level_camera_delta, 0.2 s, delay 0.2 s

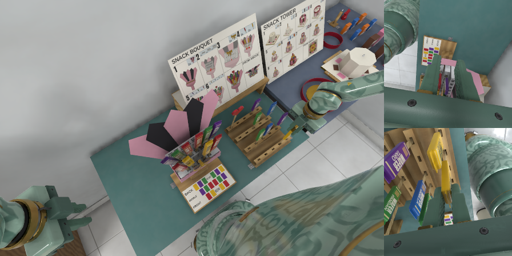R 360 754 338, -18 98 -11, 57 1 -82, 12. L -266 468 19, 14 98 11, -57 -1 82, 22. Base. Camera 905, -5 90 43, 100 5 0

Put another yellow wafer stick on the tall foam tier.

R485406499499500499499 L500500500500500500500 B500500500
